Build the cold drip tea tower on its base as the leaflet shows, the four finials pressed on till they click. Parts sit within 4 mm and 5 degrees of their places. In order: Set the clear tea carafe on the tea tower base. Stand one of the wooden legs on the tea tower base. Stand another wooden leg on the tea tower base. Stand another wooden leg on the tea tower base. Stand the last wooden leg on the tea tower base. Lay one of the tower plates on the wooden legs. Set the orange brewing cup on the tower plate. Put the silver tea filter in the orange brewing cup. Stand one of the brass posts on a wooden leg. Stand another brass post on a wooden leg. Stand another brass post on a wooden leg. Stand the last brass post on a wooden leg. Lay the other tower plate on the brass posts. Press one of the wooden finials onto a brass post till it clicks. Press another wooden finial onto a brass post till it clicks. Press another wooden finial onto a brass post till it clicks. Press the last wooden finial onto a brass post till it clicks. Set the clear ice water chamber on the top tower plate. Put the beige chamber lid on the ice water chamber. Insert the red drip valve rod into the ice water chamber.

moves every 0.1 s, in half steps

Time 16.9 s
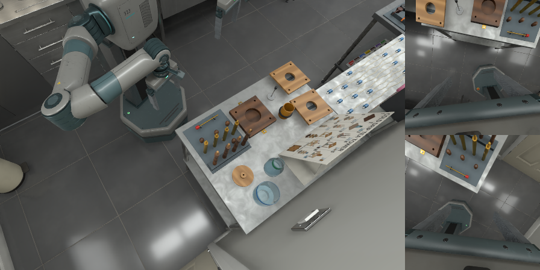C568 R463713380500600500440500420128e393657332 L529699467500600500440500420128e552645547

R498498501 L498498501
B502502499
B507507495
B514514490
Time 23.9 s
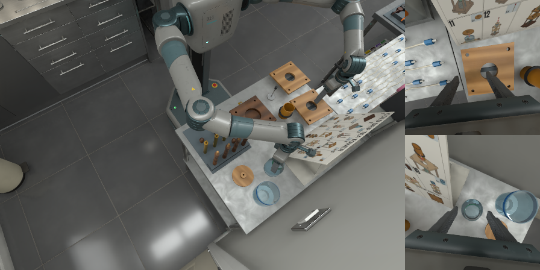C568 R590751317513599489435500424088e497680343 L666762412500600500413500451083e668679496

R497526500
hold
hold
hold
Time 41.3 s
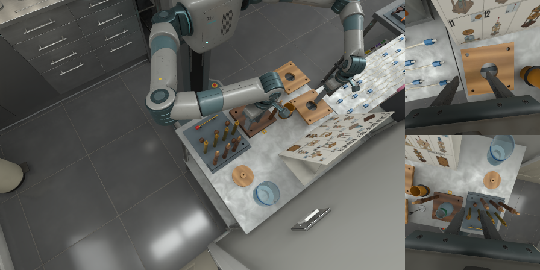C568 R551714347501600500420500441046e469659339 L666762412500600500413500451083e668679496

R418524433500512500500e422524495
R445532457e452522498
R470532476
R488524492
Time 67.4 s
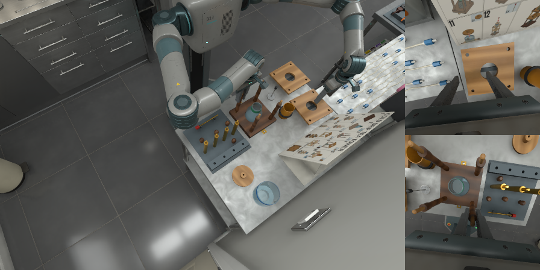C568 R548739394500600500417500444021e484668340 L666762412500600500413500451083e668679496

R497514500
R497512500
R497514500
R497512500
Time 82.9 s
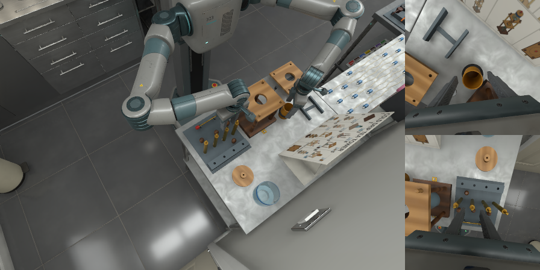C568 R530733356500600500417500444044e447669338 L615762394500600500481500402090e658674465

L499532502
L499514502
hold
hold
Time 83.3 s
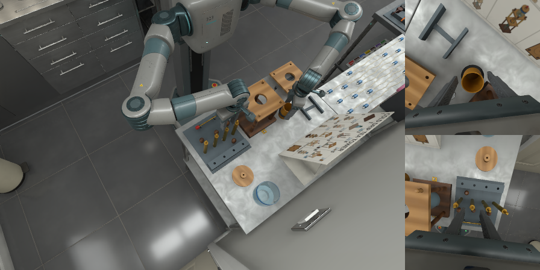C568 R530733356500600500417500444044e447669338 L615765394500600500481500402090e658677465

hold
L499498502500500500460
hold
hold
hold
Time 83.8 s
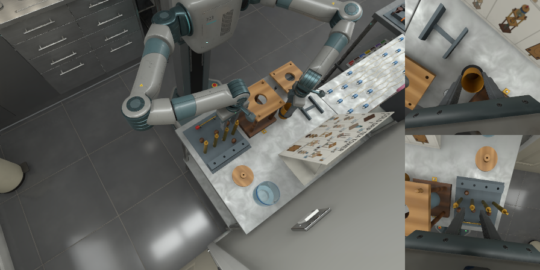C568 R530733356500600500417500444044e447669338 L615765394500600500481500402057e658677465

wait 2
L499480502
L499460502500500500490
L499422502e499452502
L496390502
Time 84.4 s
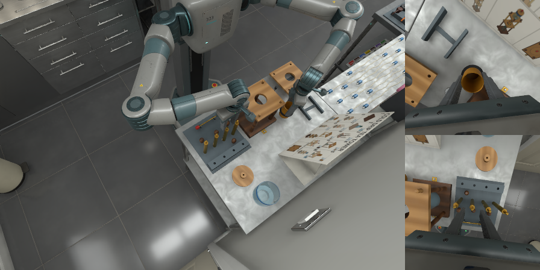C568 R530733356500600500417500444044e447669338 L615760394500600500481500402057e658674465

L492364501
L486354501
L480352501
L477350502e483420495
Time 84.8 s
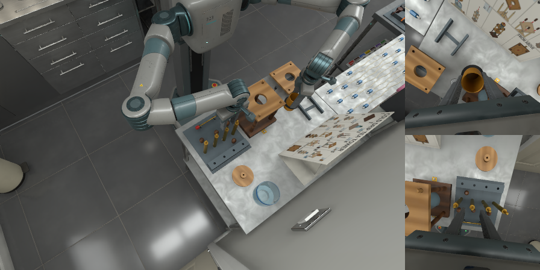C568 R530733356500600500417500444044e447669338 L613738394500600500481500402057e658661466

L473352500e480418496
L470356501e475420492
L463376500
L453402499
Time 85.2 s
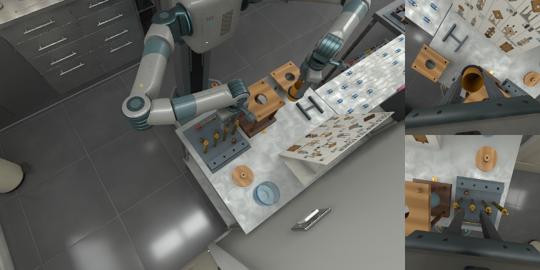C568 R530733356500600500417500444044e447669338 L609715393500600500481500402057e654648466

L429438496
L405466494
L379486492
L365496491e441476425
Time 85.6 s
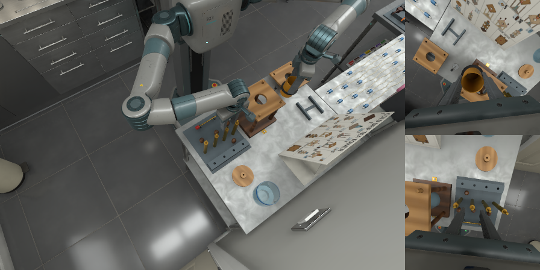C568 R530733356500600500417500444044e447669338 L596707392500600500481500402057e648642459

L361508492e437482421
L372518494e435484425
L402528497e452502439
L435534499
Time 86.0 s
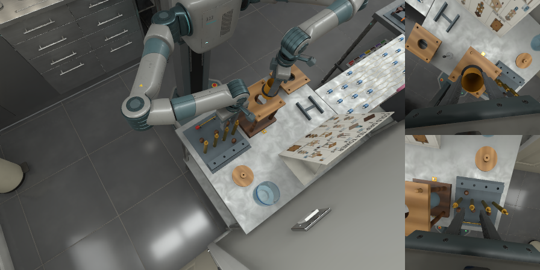C568 R530733356500600500417500444044e447669338 L575709390501600500481501402057e638639447

L467534501
L486528504
L497518503
L499510504
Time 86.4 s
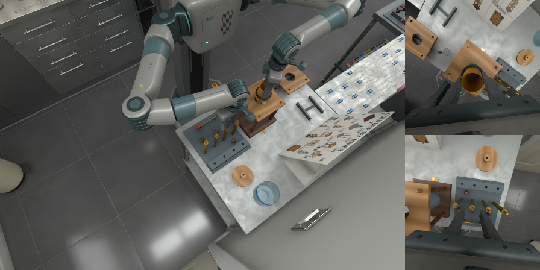C568 R530733356500600500417500444044e447669338 L571714390500600500481500402057e637642443

L500504503
hold
hold
hold
L500500503
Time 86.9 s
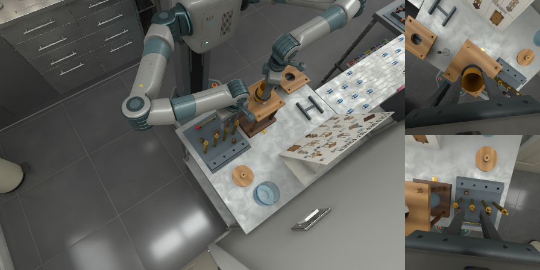C568 R530733356500600500417500444044e447669338 L571715390500600500481500402057e637642443

L502504504
L503508503
L503512503
L503512503
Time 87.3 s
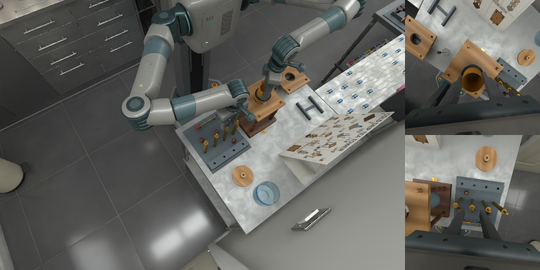C568 R530733356500600500417500444044e447669338 L571717390500600500481500402057e637643443

L502512501
L502512501
L500512503
L500514503
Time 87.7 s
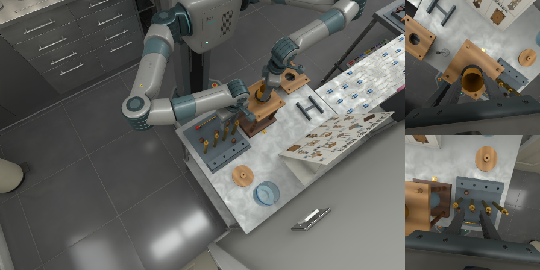C568 R530733356500600500417500444044e447669338 L571719390500600500481500402057e637644443

L500514503
L500514503
L500512503
L500512503
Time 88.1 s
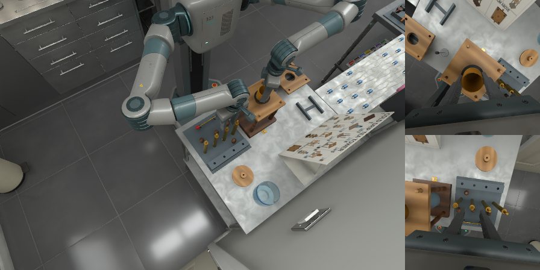C568 R530733356500600500417500444044e447669338 L571722390500600500481500402057e638646442

L500512503
L500512503
L500512503
L500512503
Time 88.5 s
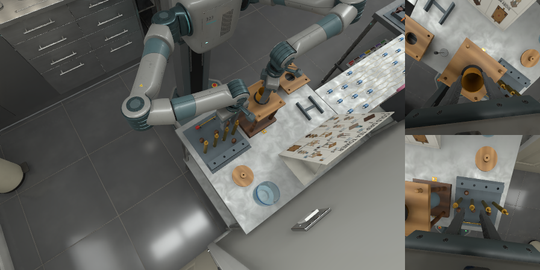C568 R530733356500600500417500444044e447669338 L571724390500600500481500402057e638647442

L500512503
L500512503
L500512503
L500510503
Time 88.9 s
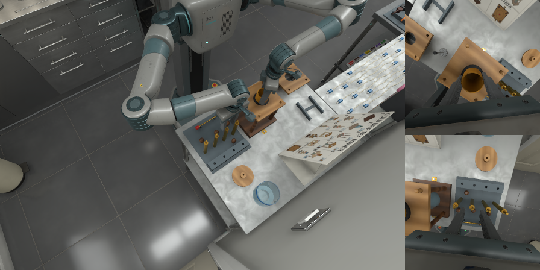C568 R530733356500600500417500444044e447669338 L571726390500600500481500402057e638649441

hold
hold
L502502504500500500517
hold
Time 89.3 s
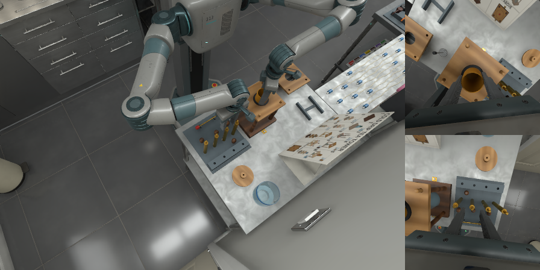C568 R530733356500600500417500444044e447669338 L571726390500600500481500402057e638649441

hold
R500498503 L500498503
hold
hold
L500484503
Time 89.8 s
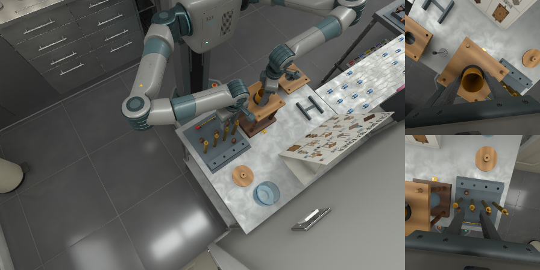C568 R530733356500600500417500444044e447669338 L571727390500600500481500402074e638649441

L500466503
L502432504e495460512
L506410511e497448521
L525410532e516450543
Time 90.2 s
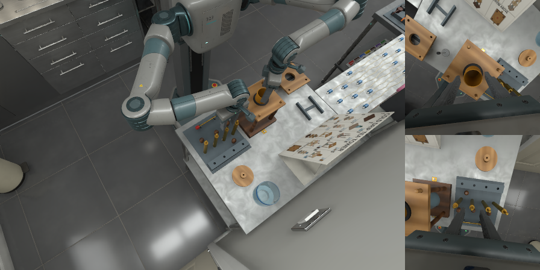C568 R530733356500600500417500444044e447669338 L572717390500600500481500402074e638644443

L546432556500500500468e537466564
L569468579
L583502591
L586532596
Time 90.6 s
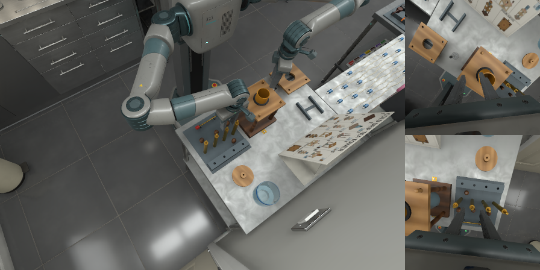C568 R530733356500600500417500444044e447669338 L582712402500600500481500402042e645640455

L583554594
L575572587e562554587
L568586581e555560580
L560598571e547566571
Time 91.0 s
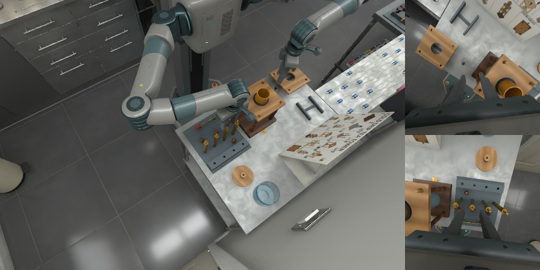C568 R530733356500600500417500444044e447669338 L594724416500600500481500402042e657648471

L552604562e540568561
L537602546
L523590531
L511568518
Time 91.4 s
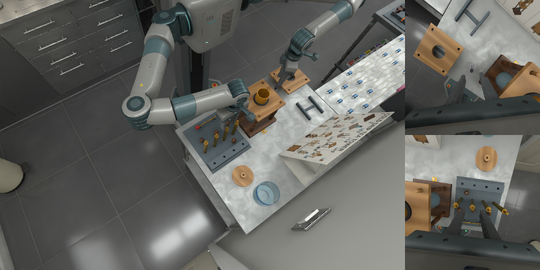C568 R530733356500600500417500444044e447669338 L601740423500600500481500402042e662659479

L505546510
L502528504
L500514503
hold
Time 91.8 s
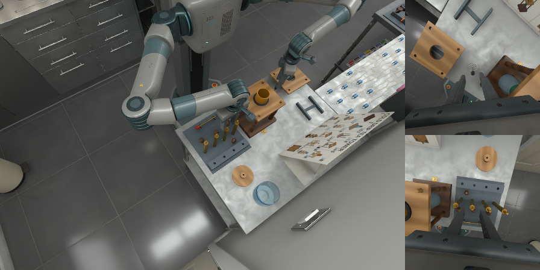C568 R530733356500600500417500444044e447669338 L601745423500600500481500402042e663663480

L499502502
hold
hold
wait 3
L499510502
